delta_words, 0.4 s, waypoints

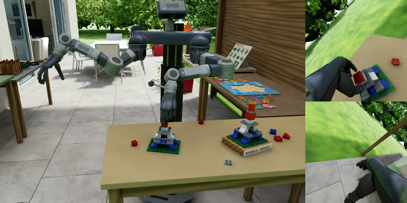R -554 334 1298, 0 100 0, -65 0 -76, 96, tips 15 -12 123, 21 106 124, 4 106 125, -13 107 122, -28 104 102. L 61 493 1090, 0 100 0, 19 0 98, 28, tips 15 -17 124, 15 -76 126, 6 -43 72, -10 -41 62, -22 -40 56. Base. Camera 632, 0 33 94, 100 0 0

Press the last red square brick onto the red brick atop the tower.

R right 0t500500500 L right 13 up 35 away 2 ccw 2 close 1t500500500i500500500m500500502r500500503l500500503 B500500500
